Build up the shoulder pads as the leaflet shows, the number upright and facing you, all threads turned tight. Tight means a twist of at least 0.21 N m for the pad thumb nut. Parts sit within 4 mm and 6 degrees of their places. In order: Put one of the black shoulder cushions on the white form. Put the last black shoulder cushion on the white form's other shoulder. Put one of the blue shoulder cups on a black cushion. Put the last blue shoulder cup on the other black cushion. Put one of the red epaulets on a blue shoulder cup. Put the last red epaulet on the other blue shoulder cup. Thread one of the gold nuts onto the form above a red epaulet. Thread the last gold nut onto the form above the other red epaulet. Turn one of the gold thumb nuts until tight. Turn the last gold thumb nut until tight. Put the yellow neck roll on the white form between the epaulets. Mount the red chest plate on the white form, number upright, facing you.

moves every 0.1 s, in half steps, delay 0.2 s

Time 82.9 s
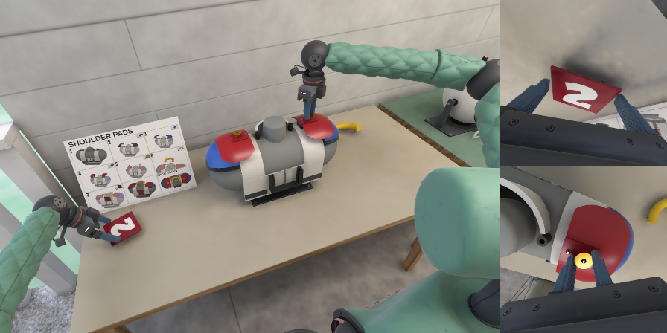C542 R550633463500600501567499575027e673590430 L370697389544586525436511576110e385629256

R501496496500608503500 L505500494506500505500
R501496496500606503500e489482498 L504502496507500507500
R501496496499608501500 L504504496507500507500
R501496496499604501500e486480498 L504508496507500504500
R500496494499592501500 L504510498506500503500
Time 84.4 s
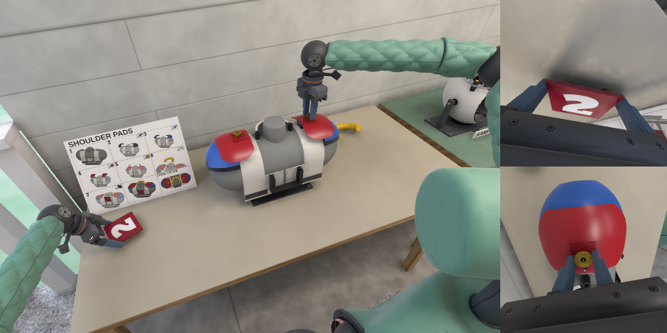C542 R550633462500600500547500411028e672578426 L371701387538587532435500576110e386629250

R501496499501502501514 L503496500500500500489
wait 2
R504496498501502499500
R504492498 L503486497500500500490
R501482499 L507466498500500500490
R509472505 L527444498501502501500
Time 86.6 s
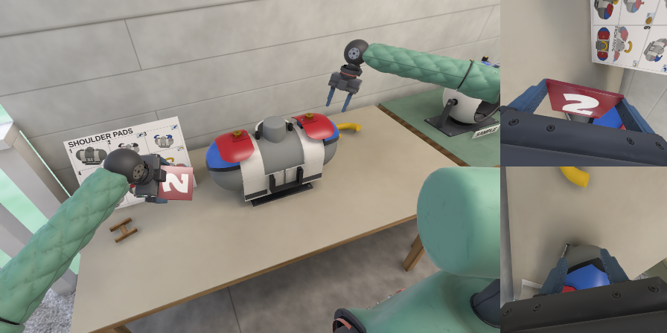C542 R585646496474595485586516452055e698604423 L434643399507582557510442581108e386618254

R557540548503470520500e504540504 L610438532515528539500e506456602
R558540546503470520500e500538506 L611442530514526541500e511456611
R558538546505470521500e495540509 L613450532513526542500e517454623
R558540546506470522500 L617458533511526543500e524448629
R557540548506472522500 L619468534510526545500e534444636
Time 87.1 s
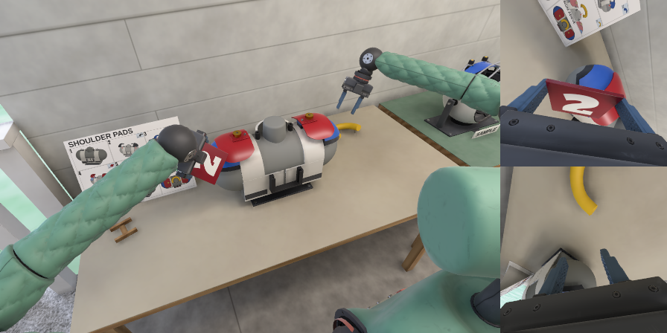C542 R600657508462590478592533478055e702615423 L462627408493573568551444566108e387607279

R558540546506472522500 L621478534510524545500e544442640
R557536545509472522500 L619490531510522545500
R555538543509474522500 L617504527509520546500
R554538545509474522500 L618520526506520547500
R552540544509478520500 L611536525506518544500e581464639
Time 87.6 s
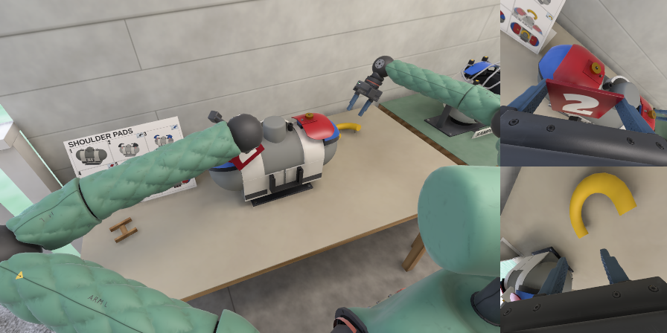C542 R615669522450582472585553504055e700625424 L494622418480562576582468547108e399592314

R551540542508482515500 L605550522504516539500
R548538537505488510500 L595562515502512530500
R536532528503494506500 L581566510501508520500
R520524516 L553554505500504508500
R507512507 L530534498
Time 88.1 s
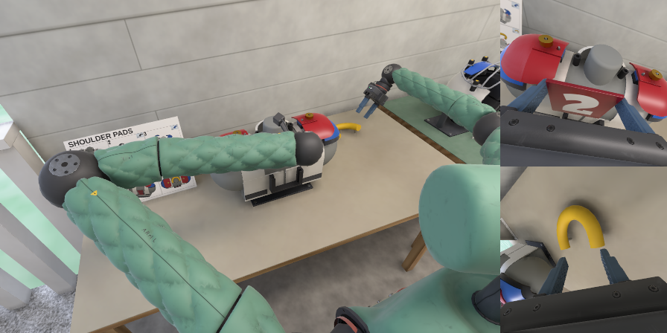C542 R628679533444576467574564520055e693632428 L520633424472552581594496535108e417586342

L510514495
hold
R500496497
hold
L499498499501500501500
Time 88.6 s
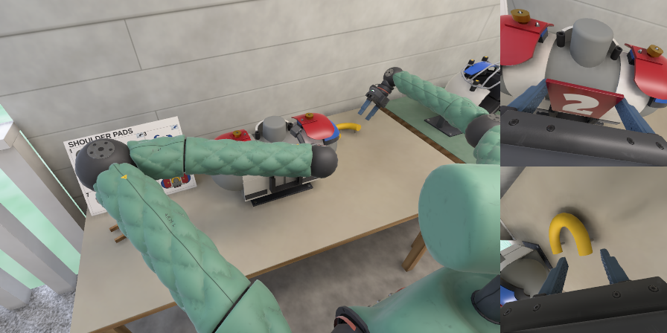C542 R631683535443576467574564521055e690634429 L528642425471550581594500533108e424588352

hold
R496494496e472500512
hold
hold
L500496497
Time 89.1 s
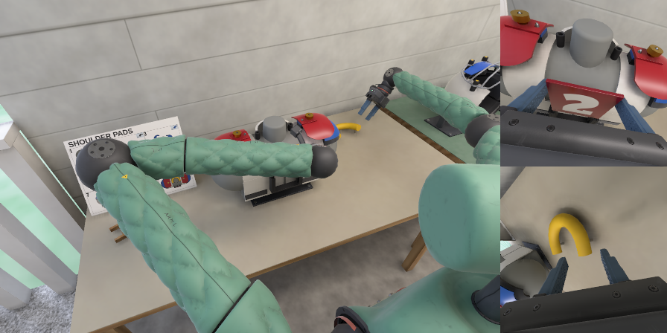C542 R631684536443576467574564521055e690634429 L528642425471550582594500533108e424588352

hold
R498498496
R491510489
R481524479
R471538473
R466544471
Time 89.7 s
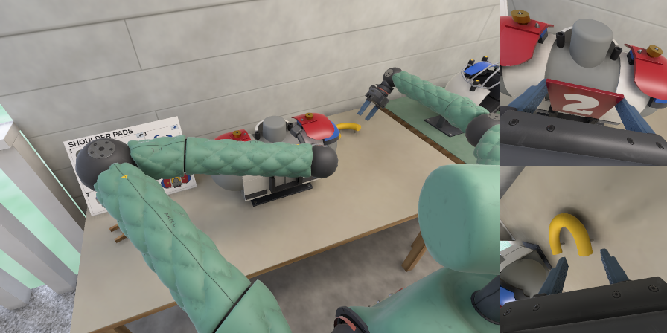C542 R629685534443576467574564521055e691635428 L528642425471550582594500533108e424588352

R468540476
R477524484
R488510489
hold
hold
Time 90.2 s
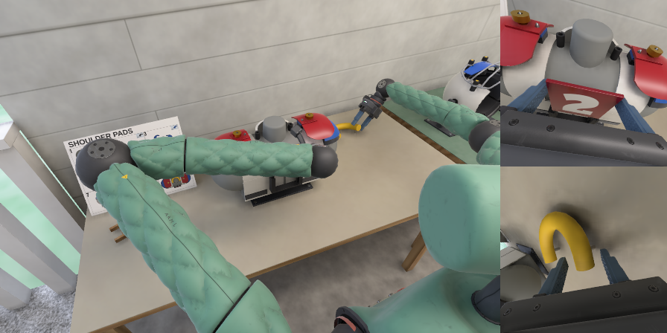C542 R623695529443576467574564521055e694639427 L528642425471550582594500533108e424588352

hold
hold
R500496497500500500466
hold
hold
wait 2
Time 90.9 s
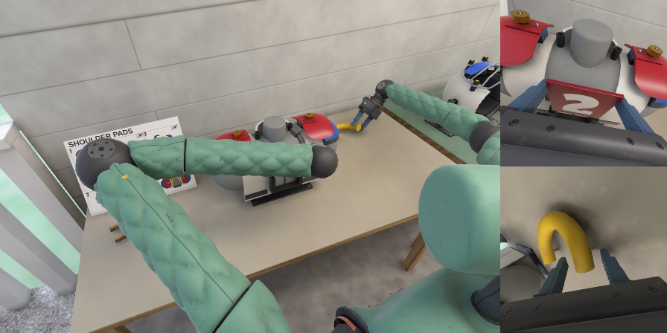C542 R623695529443576467574564520035e694639427 L528642425471550582594500533108e424588352

hold
R499494499500500500490
R497476497500500500490e476494514
R494452495e483484509
R480418487e490470507
R465394476501502501500
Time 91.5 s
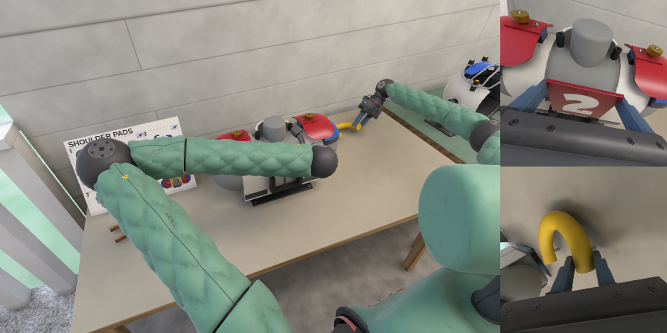C542 R622693529443575467574564520031e694638427 L528642425471550582594500533108e424588352

R449380469506502503500
R442384465506504503500
R435392461506504503500e501468501
R431394457507504504500e501466499
R425396454506504505500e496468502
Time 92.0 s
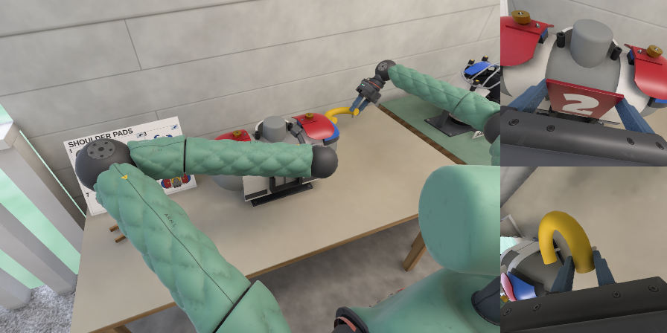C542 R611667523442576471574564521031e699628425 L528642425471550582594500533108e424588352

R425402452506504505500e492474503
R421404450507504504500e490472505 Le503500503
R417410445507506504500e487474505
R415410442507506504500
R413420438507504504500
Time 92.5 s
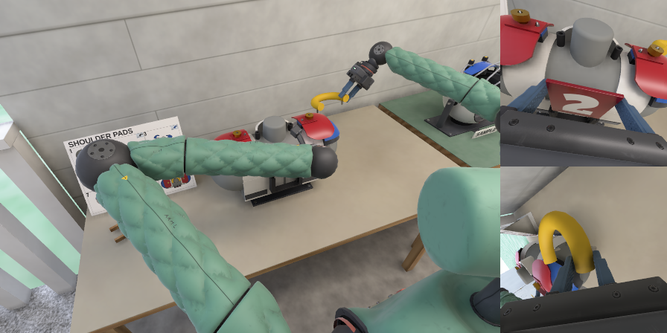C542 R589639509438576479573565522031e702616423 L527641425471550582594500533108e424587352

R412426436507504504500
R410432432507504504500e476476511
R407438427507504507500e476474511
R407446424506504505500e473476511
R407456418507504504500e469478512
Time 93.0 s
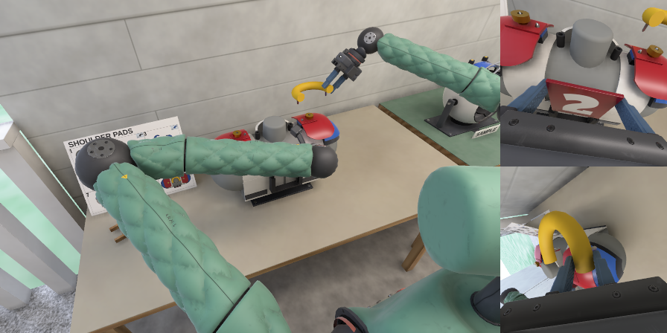C542 R569623494436575486572566523031e700611423 L528642425471550582594500533108e424588352

R407464415507504504500
R408478408507504504500
R415496404506506505500e472490512
R425516402506504505500e478492509
R437532403504502504500
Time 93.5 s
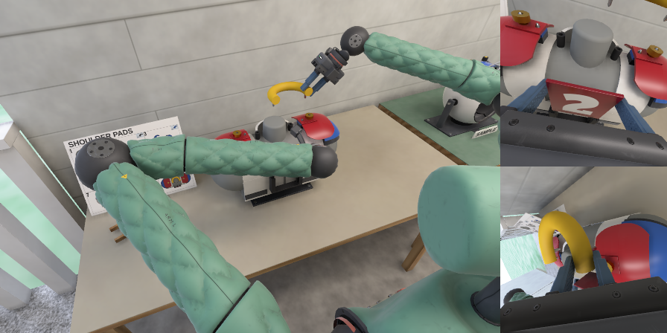C542 R543615470432574495571567524031e694603425 L527642425471550582594500533108e424588352

R459542424
R480538451
R494522478500500500500
R498506490
hold
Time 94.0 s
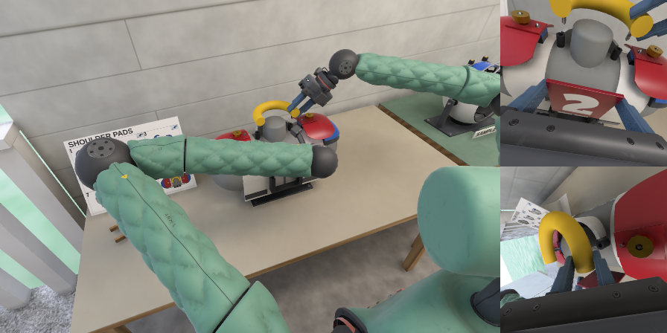C542 R533624454431573497570567524031e692603426 L528642425471550582594500533108e424588352

hold
R496504499501500501500
R493512499503500503500
R494520497503500503500
R496522496
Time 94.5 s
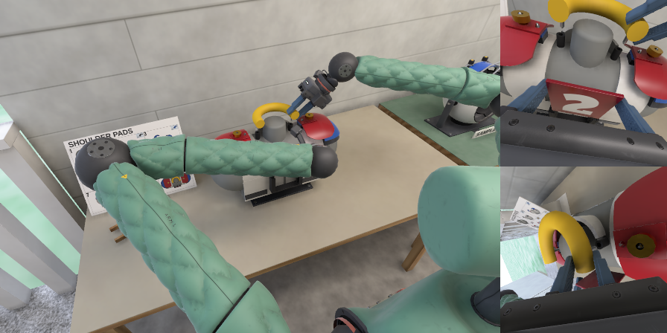C542 R533626454431572497569568525031e692604426 L528642425471550582594500533108e424588352

R496522496501500501500
R497522497e496512504
R500518497
R500512497
hold
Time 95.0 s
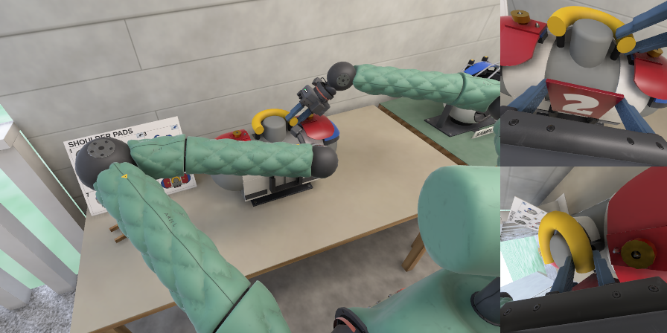C542 R532632454430572498569568526031e693606426 L528642425471550582594500533108e424588352

hold
hold
R497498497500500500511
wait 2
R497498497
R503490497 L498500496499500501500
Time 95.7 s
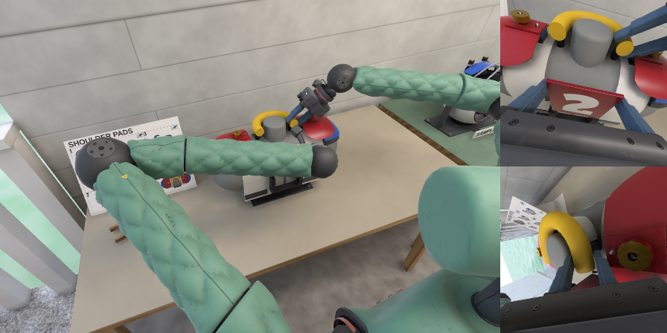C542 R533633454430572498569568526042e693607426 L528642425471550582594500533108e424588352

R510480498 L497508494499500507500
R528466496501500496500 L497510497497500509500
R551454493500500489500 L499508499
R573452489501500479538e526470481 L499504499499496501500
R592456490500500467500e528458476 L500502500500492500500
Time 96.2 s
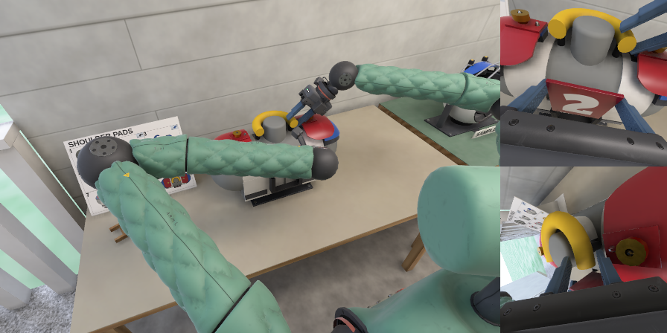C542 R535630454431572498570567526042e695606425 L527644425469550581594504533108e425587353

R599464491500500462500e522454477 L503500503501490501500
R604470494500500459500 L506502503
R605472496500500459500 L504504501
R606472498501500458500 L500504497500502497500
R605474499501500458500e511468483 L499502499501506496500
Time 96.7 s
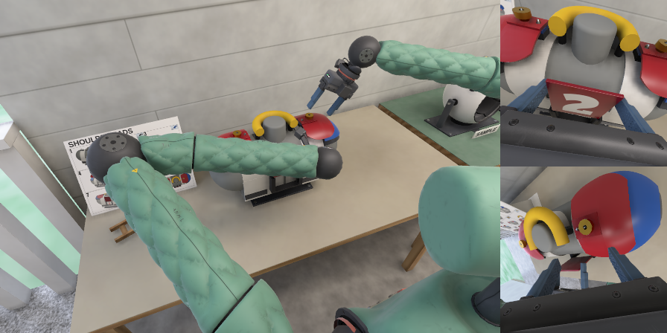C542 R562620452456590499587543526080e705594417 L528645426464550579592506538108e429587357

R606472498501500458500e512468481 L497500500501510496500
R603472498501500460500e515474481 L497500500503510497500
R598474498500500465500e512482484 L497502497501506496500
R581480499501500473500e512490487 L496504496503504494500
R554486498500500486500 L494506495503502491500
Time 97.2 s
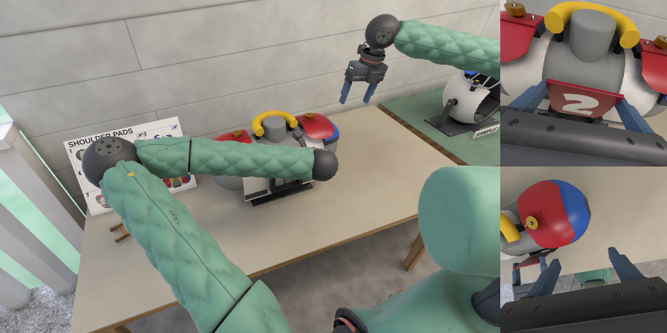C542 R589613452490599500596510526080e711586410 L527646426469550581594504533108e426589354

R530490498500500492500 L494506495501500493500
R511494497
hold
hold
R500496497
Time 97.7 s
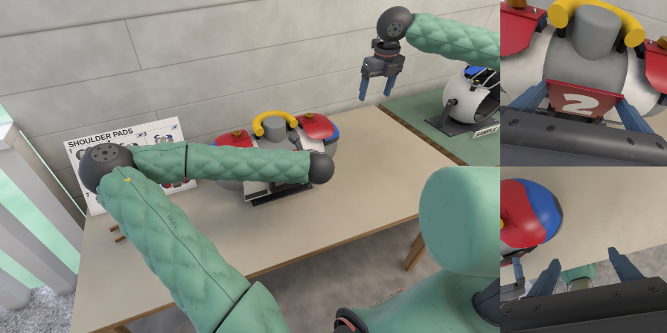C542 R600611453500600500597500526080e714586408 L527648426471550582594499533108e423592353

hold
L498498496
hold
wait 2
R500496497 L498510496
L498524496
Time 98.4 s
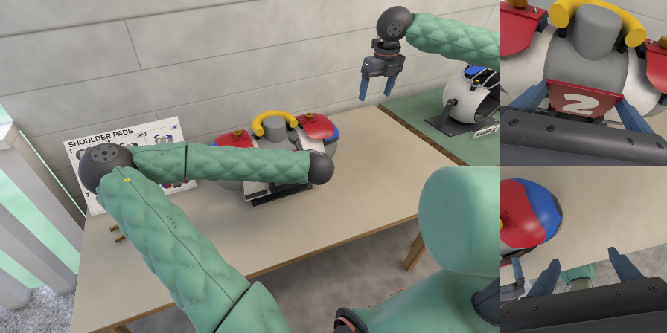C542 R600611453500600500597500526080e714586408 L526648426471550582594499533108e423592353

L501536496
L501542496
L501546496
L498542496
L498530496
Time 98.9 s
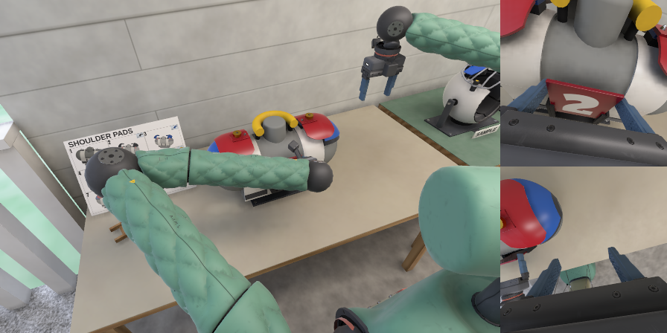C542 R600611453500600500597500526080e714586408 L526656426471550582594499534108e424596355

L498516496
L500506497
hold
hold
L498500496
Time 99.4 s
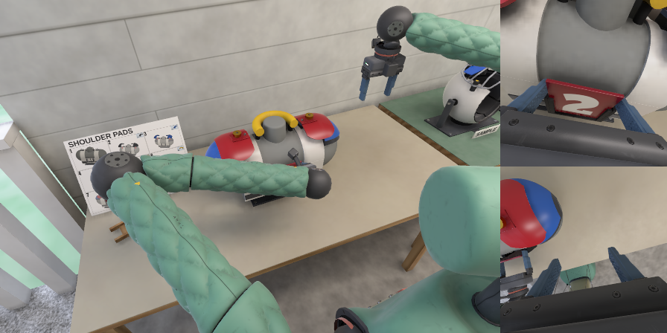C542 R600611453500600500597500526080e714586408 L527662426471549582594500533108e424601357

L498500496500500497510
hold
L500496494
L504482481
L510466466496500499500
L515444451486500495500e498462487
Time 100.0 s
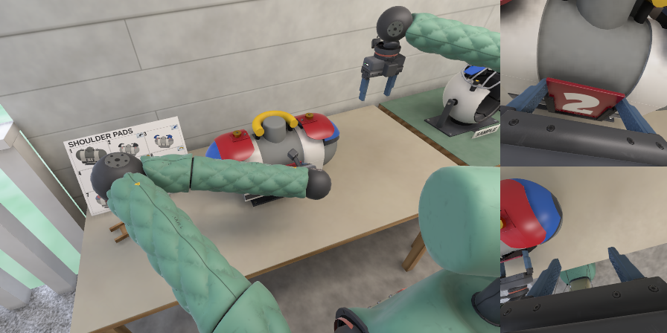C542 R600611453500600500597500526080e714586408 L527662425471550582594499534110e424601357

L518424446473500491500
L517410447467500488500
L513410457467500488500
L509422470473500491500
L505442480481500494500
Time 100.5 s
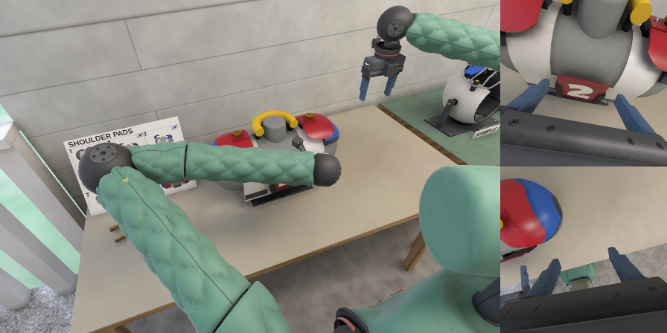C542 R600610452500600500597500526080e714586408 L531648414475564573594499533110e423590352

L502470489
hold
hold
hold
hold
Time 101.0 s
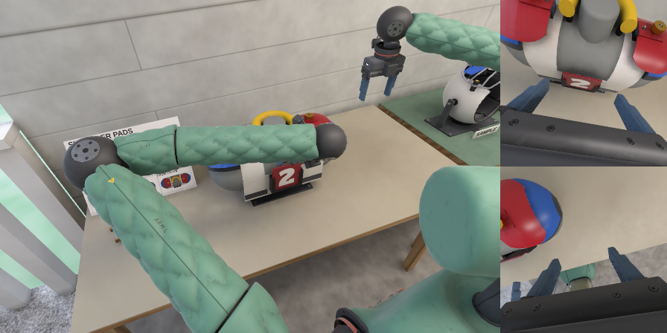C542 R600611453500600500597500526080e714586408 L532636410478574563594500533110e422584348

hold
L497500497
L496500496
hold
hold
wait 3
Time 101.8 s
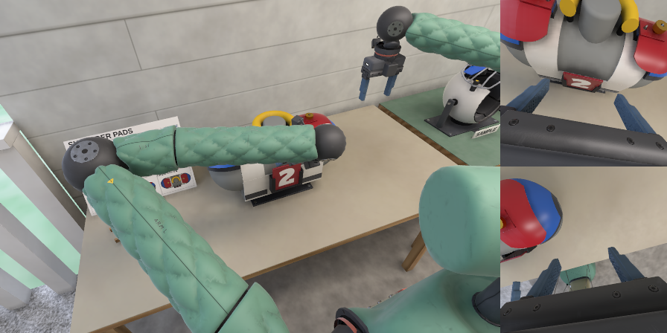C542 R600611453500600500597500526080e714586408 L532636409478574563594500533110e422584348

hold
hold
hold
hold
hold
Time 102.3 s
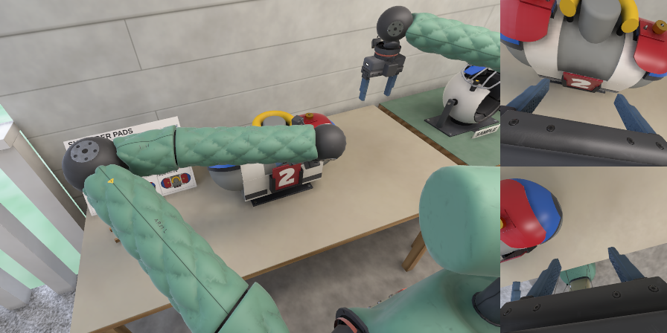C542 R600611453500600500597500526080e714586408 L532636409478574563594500533110e422584348

done
